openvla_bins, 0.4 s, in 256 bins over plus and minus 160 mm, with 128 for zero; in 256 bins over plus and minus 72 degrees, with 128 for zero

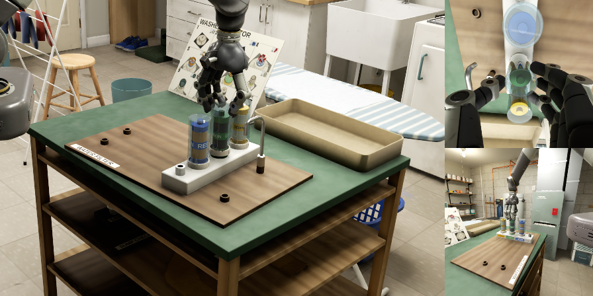R 2 -114 1592, -8 90 42, -76 -33 56, 52, tips 0 -35 175, 30 27 177, 0 40 179, -30 27 177. Base. Camera 754, 5 -91 -41

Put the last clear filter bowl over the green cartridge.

126 128 127 124 204 163 62 128 128 128 128 128 128 128 128 128 128 128 128 128 128 128
